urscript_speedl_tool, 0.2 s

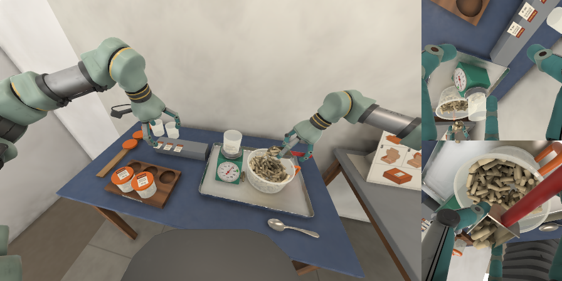R 316 413 429, -36 93 12, 10 17 -98, 89, tips 0 -11 147, 68 41 144, -54 42 145. L -177 299 409, 8 96 27, -74 -13 66, 96, tips 0 56 146, 48 -28 147, -49 -28 146. Base. Head 0 40. Camera 1368, 0 65 76, 100 0 0

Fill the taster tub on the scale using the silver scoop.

speedl(in_tool([-0.009, -0.024, -0.020, -0.06, -0.19, -0.32]), a=5) # right
rq_move(121) # right
set_thumb([0.000, 0.000, 0.000]) # right
set_index([0.000, 0.000, 0.000]) # right
set_middle([0.000, 0.000, 0.000]) # right
speedl(in_tool([0.000, 0.000, 0.000, 0.00, 0.00, 0.00]), a=5) # left
rq_move(82) # left
set_thumb([0.000, 0.000, 0.000]) # left
set_index([0.000, 0.000, 0.000]) # left
set_middle([0.000, 0.000, 0.000]) # left
set_base([0.000, 0.000, 0.00])
set_head([0.00, 0.00])
